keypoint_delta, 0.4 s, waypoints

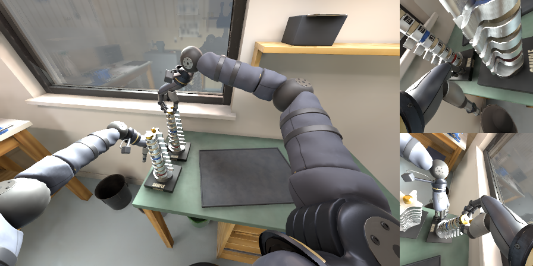R -125 277 498, 0 100 1, -90 0 44, 23, tips 14 29 124, 24 66 125, 6 66 125, -10 40 61, -21 40 55. L -222 516 452, 2 100 2, -91 2 -42, 96, tips 15 12 123, 21 -104 125, 4 -106 125, -12 -107 122, -28 -104 102. Base. Head -29 39. Camera 550, 0 63 78, 100 0 0

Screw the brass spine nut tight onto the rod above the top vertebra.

R500501502506500533493501467t500501500i500501500m500501500r500500503l500499503 L502506501495497498495503497t500500501i500498500m499499501l500499500 B500500500 E500500
